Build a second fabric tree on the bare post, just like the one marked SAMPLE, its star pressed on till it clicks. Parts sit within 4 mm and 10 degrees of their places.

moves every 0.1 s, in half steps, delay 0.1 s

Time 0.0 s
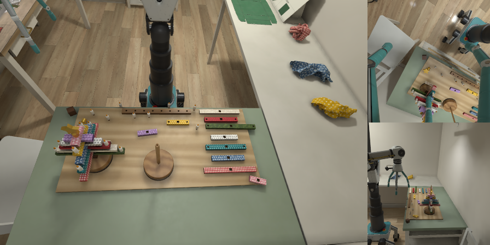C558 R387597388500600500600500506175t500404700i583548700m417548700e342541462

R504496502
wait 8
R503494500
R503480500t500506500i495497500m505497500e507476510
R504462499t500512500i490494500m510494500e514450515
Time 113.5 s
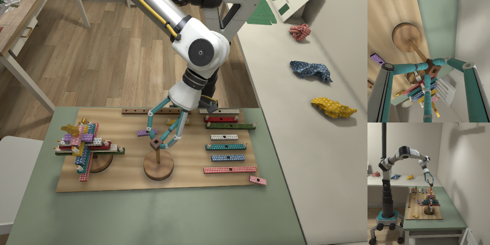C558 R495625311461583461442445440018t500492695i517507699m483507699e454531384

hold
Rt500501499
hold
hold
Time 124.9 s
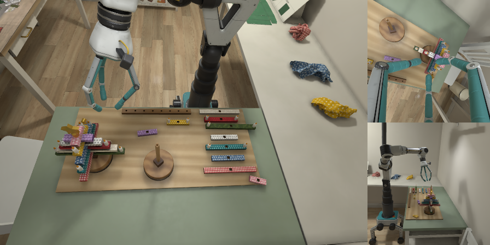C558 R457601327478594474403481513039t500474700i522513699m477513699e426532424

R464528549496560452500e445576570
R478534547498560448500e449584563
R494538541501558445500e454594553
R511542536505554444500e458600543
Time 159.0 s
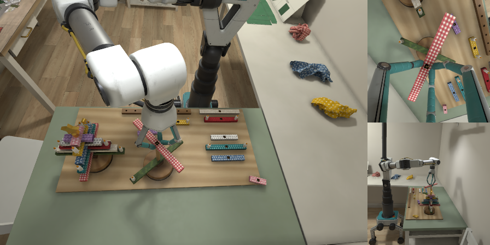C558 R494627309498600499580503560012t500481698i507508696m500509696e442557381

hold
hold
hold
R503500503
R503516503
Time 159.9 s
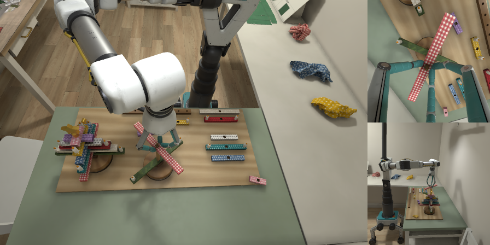C558 R494635309498600499580503560012t500481698i507508696m500509696e441560380

R501592504
R501588504500500500500
R503584503
R503566503
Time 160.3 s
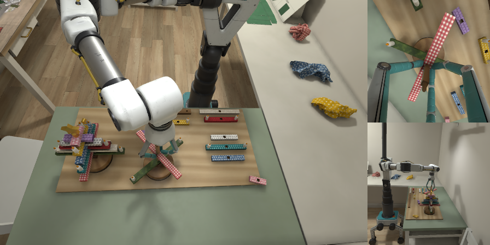C558 R494650309498600499580503560012t500481698i507508696m500509696e441566379

R503546503
R503524503
hold
hold
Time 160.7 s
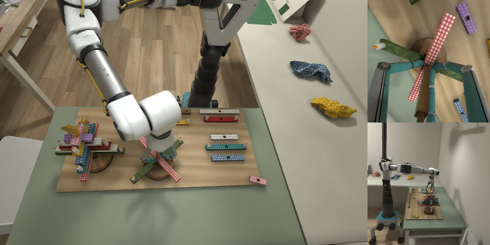C558 R494658309498600499580503560012t500481698i507508696m500509696e441568379

hold
hold
R503498503500498500500t500524492i477484488m522481487
R503498503500496500500t500508498i492494497m508493497
R503498503500492500500t500499500i501500500m499500500
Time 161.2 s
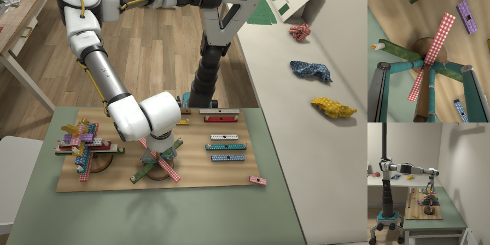C558 R494658309498600499579503561013t500481698i507508696m499509696e441568379

R501498504500490500500i501500500m499500500
R500498503500488500500t500499500i501500500m499501500
R500498503500488500500i501500500m499501500
R501498501500488500500t500495499i507503500m493502500
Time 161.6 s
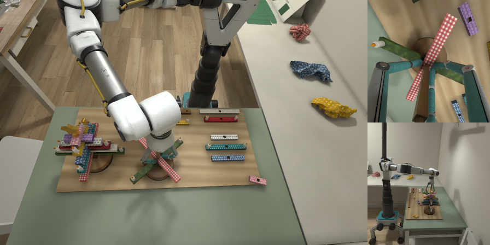C558 R494658310498600499576502565018t500477699i509509697m498511697e441569379

R501494501t500491500i513505501m484504501
R501480501t500492501i513504502m483503502
R503458503500498500500t500498501i507502502m488502502
R503430503t500502501
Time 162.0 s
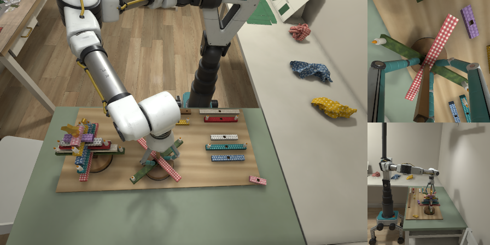C558 R494657309498600499573502568041t500469699i522514698m481514698e441568379

R503406503t500504501m497500501e500464508
R501382501e502450509
R501368501t500501500e504446510
R503368503e507450507
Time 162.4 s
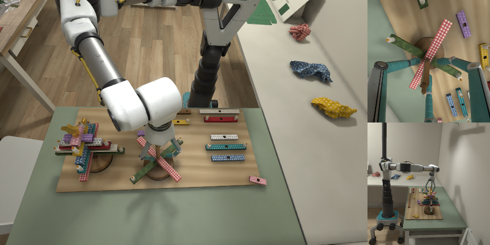C558 R494642309498600499573502569042t500473700i523514699m477514699e441561381

R503380503e508462503
R503402503e508472500
R503426503e507476502
R503456503e504484502
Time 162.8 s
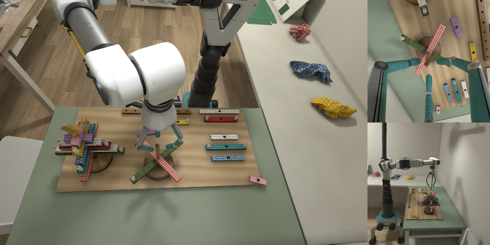C558 R494623309498600499573502568042t500472700i523514699m477514699e442554382

Re503492500
R501490501
hold
hold
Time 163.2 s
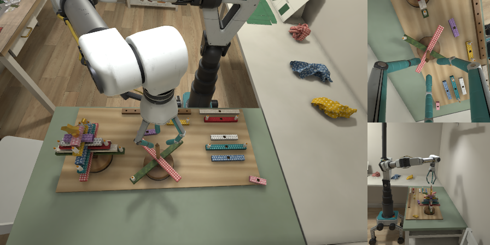C558 R494620309498600499573502569042t500472700i523514699m477514699e443553382

hold
R515496516500494500500t500503500i499498501m502498500
R533496533501488501500t500505499i496497499m505496499
R558504558501480501500t500515495i483489494m518489494
R579514577500474500500t500501500i499500500m500501500
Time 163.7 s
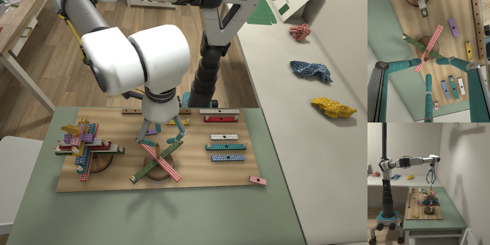C558 R497620312498600499570502571032t500477699i520511699m481511699e443553382

R596526596500466500500t500495502m494504502
R606536607501462499500
R612544614501460499500
R614550615503460497500
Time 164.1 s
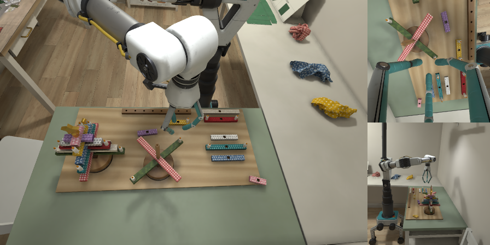C558 R512624327498600499556502583035t500476700i520512699m479512699e443554381

R615552614503460497500
R612556614503460497500e538508465
R611562612503460497500e551506458
R610566611501460499500e562510452
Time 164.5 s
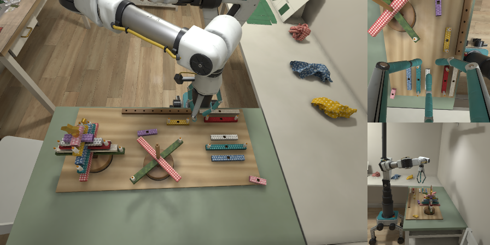C558 R530633345499600499536502593035t500476700i520512699m479512699e450554375

R608574610501460499500e572520445
R606578607501462499500e582528441
R602588602503464497500
R593594596503466497500
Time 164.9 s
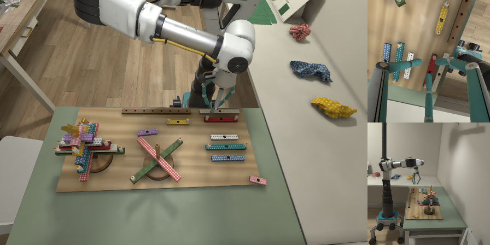C558 R547646363499600499514501599035t500476700i520512699m479512699e464558365

R581600583503472497500
R565600568500476497500
R542590546e558548474
R526572528499490499500
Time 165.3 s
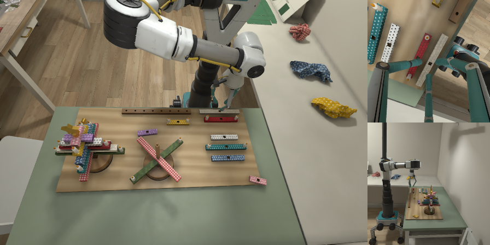C558 R560662375499600500498500600035t500476700i520512699m479512699e479566357

R512544513
hold
hold
R501500501
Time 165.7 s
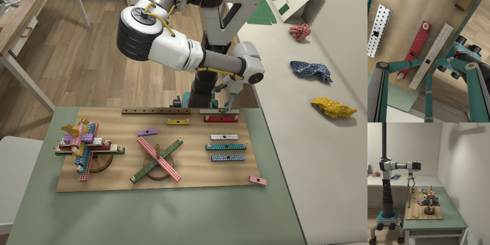C558 R562670378500600500495500600035t500476700i520512699m479512699e481569356

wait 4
R501500501
hold
hold
R500516503
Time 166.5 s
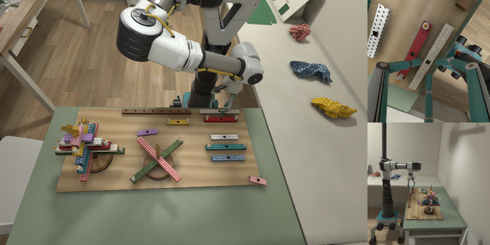C558 R562670378500600500495500600035t500476700i520512699m479512699e481569356

R498530504
R498538504
R500534503
R501522504
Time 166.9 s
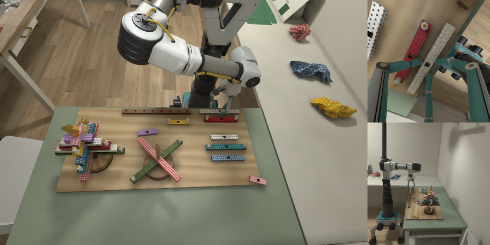C558 R562675378500600500495500600036t500476700i520512699m479512699e482573356

hold
hold
R501500501
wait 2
Rt500505500i496497500m504497500
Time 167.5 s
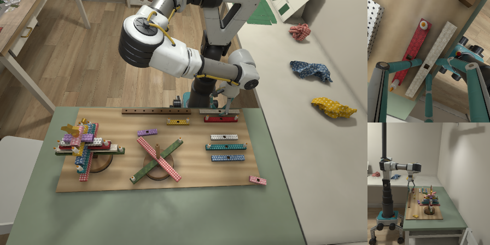C558 R562677378500600500495500600036t500476700i520512699m479512699e482574356

hold
Rt500505500i496497500m504497500
Rt500500499i501500500m504497500
Rm505497500
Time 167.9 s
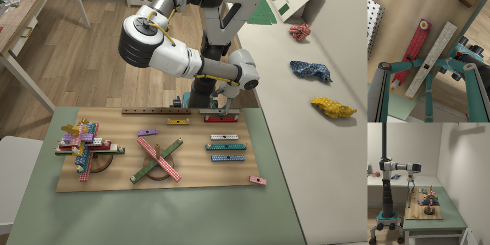C558 R562677378500600500495500600029t500478700i518511700m483511700e482574356

Rm505497500
Rt500507498i493495497m507495497
Rt500520494i476486491m521486490
Rt500532488i464479483m533478482
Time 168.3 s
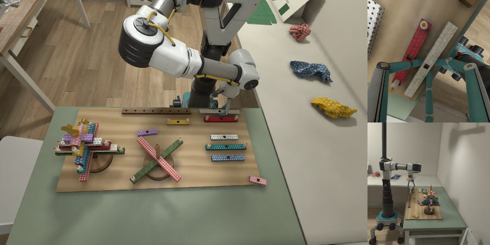C558 R562677378500600500495500600018t500479699i510509697m492509698e482574356

Rt500536485i470478483m531476481
R501488501t500538484i478478486m525475484
R500468500t500536485i478476486m524474484
R495438494500498500500t500534487i478475486m523472484
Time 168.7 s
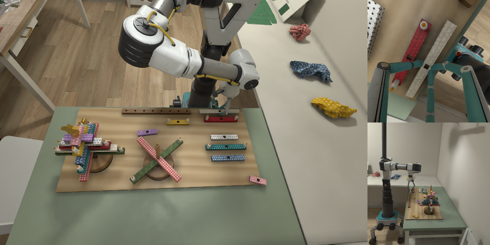C558 R561675378500600500495500600012t500481698i505508695m497508696e481573356

R484410485500496500500i479475486m522472484
R467388470500492500500e434432531
R450376454500486500500t500535486i480475487m521472485
R435374438500480500500i481475487m520471485
